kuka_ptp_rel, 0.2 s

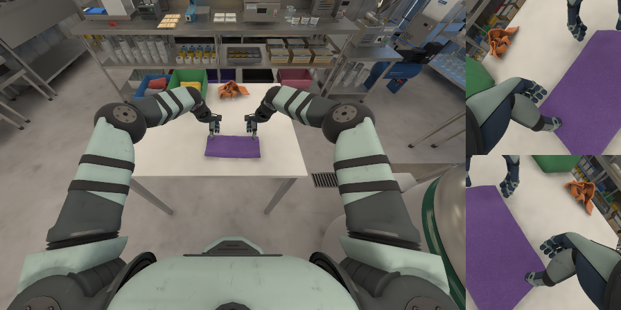R joints 103 10 52 58 43 -22 -41, 623 -87 851, -33 8 -94, 92 24 -30, 52, tips 12 7 104, 18 71 105, 3 72 105, -11 72 102. L joints 103 9 50 56 42 -24 -40, 623 85 849, -34 -8 -94, -92 24 31, 52, tips 12 -7 104, 18 -72 106, 3 -72 105, -10 -72 102. Torso joints 688. Base. Head 0 56. Camera 127 0 1408, 56 0 -83, 0 -100 0

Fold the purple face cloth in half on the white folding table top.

R: PTP_REL {A1 1.10, A2 4.07, A3 3.17, A4 6.59, A5 -0.05, A6 6.26, A7 -2.05}
R: GRIP(52.1)
L: PTP_REL {A1 1.27, A2 2.26, A3 1.96, A4 4.69, A5 -0.02, A6 4.40, A7 -2.06}
L: GRIP(52.5)
